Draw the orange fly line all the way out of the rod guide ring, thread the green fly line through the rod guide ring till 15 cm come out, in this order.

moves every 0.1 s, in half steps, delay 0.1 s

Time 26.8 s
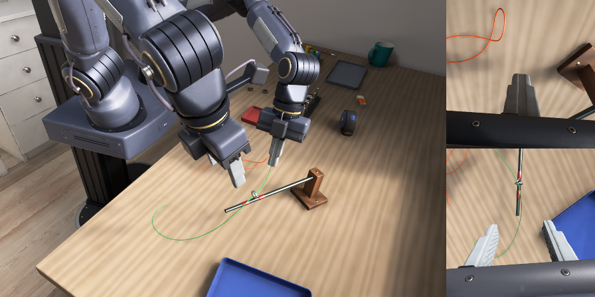C540 R507588342527594520559500419055e440508385 L538626388491597478589498455000e517548471

L497540508511490498500
L499524504507494497500
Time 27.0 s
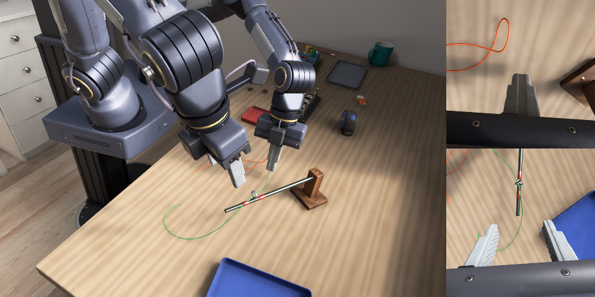C540 R507588342527594520559500419055e440508385 L538630389492598481591500458000e517549470

L499510504
hold
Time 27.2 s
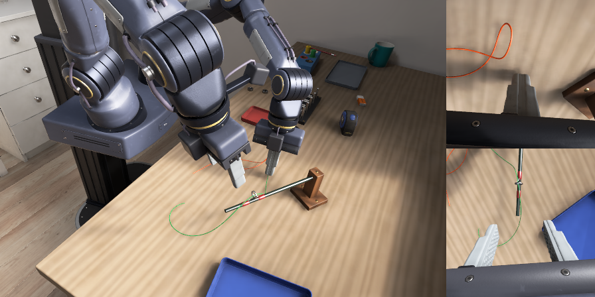C540 R507588342527594520559500419055e440508385 L538634389493598484592500461000e516550468

hold
hold
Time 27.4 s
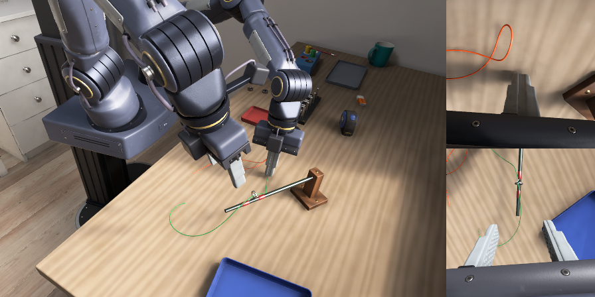C540 R507588342527594520559500419055e440508385 L538634389493598484592500461000e516550468

L498498502500500500522
hold
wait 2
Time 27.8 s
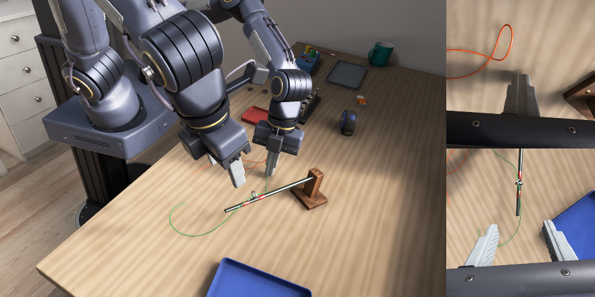C540 R507588342527594520559500419055e440508385 L538634389493598484592500461000e516550468

hold
hold
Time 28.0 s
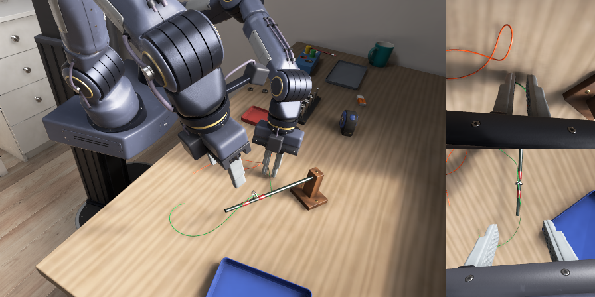C540 R507588342527594520559500419055e440508385 L538634389493598484592500461022e516550468

hold
hold
